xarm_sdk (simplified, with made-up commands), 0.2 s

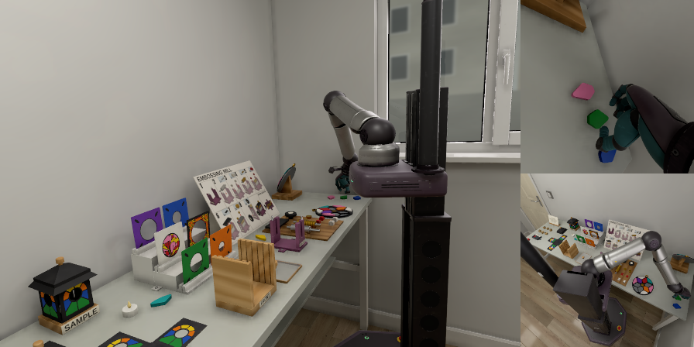R 140 -609 31, -16 -7 -98, 42 -91 0, 28, tips 16 17 106, 16 77 108, 7 43 74, -10 40 66, -21 39 60. Base. Camera 258 1208 485, 18 -97 -18, -98 -17 -6
arm.set_servo_cartesian([139.6, -609.2, 30.6, -180.0, 9.9, 25.0])
arm.set_gripper_position(248)
arm.move_thumb(15.7, 17.1, 106.5)
arm.move_index(16.3, 77.0, 107.8)
arm.move_middle(6.6, 43.2, 74.3)
arm.move_ring(-9.6, 40.0, 66.1)
arm.move_little(-21.4, 38.8, 59.8)
base.move(0.0, 0.0, 0.0)

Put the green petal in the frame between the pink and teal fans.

arm.set_servo_cartesian([140.3, -606.5, 20.4, -179.9, 9.9, 25.8])
arm.set_gripper_position(249)
arm.move_thumb(15.6, 17.0, 106.3)
arm.move_index(15.6, 76.6, 107.8)
arm.move_middle(6.6, 43.2, 73.6)
arm.move_ring(-9.6, 40.4, 65.9)
arm.move_little(-21.2, 38.8, 59.8)
base.move(0.0, -0.2, 0.0)
